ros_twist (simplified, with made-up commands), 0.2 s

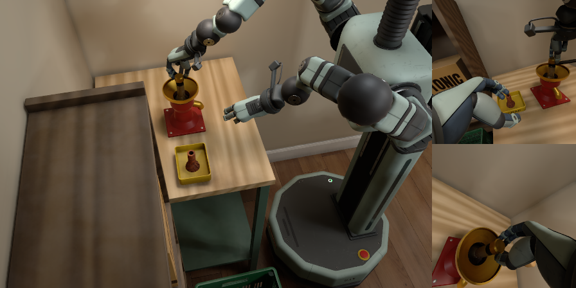R 567 -213 1004, 1 0 -100, 84 -55 1, 17, tips 6 25 103, 20 57 106, 5 54 105, -9 35 47. L 433 -11 1024, 14 -55 -82, -97 -23 -1, 42, tips 13 -12 104, 20 -66 105, 5 -66 105, -9 -34 55. Base. Camera 622 717 1833, -11 -61 -78, -98 20 -2

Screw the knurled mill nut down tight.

right_twist: {linear: {x: 0.003, y: 0.005, z: -0.001}, angular: {x: 0.00, y: 0.00, z: 0.00}}
right_gripper: {position: 0.018}
right_thumb: {thumb_x: -0.009, thumb_y: -0.004, thumb_z: -0.002}
right_index: {index_x: 0.001, index_y: 0.008, index_z: -0.002}
right_middle: {middle_x: 0.000, middle_y: 0.006, middle_z: 0.000}
right_ring: {ring_x: 0.000, ring_y: 0.000, ring_z: 0.000}
left_twist: {linear: {x: 0.003, y: 0.005, z: -0.001}, angular: {x: 0.00, y: 0.00, z: 0.00}}
left_gripper: {position: 0.042}
left_thumb: {thumb_x: 0.000, thumb_y: 0.000, thumb_z: 0.000}
left_index: {index_x: 0.000, index_y: 0.000, index_z: 0.000}
left_middle: {middle_x: 0.000, middle_y: 0.000, middle_z: 0.000}
left_ring: {ring_x: 0.000, ring_y: 0.000, ring_z: 0.000}
cmd_vel: {linear: {x: 0.000, y: 0.000}, angular: {z: 0.00}}
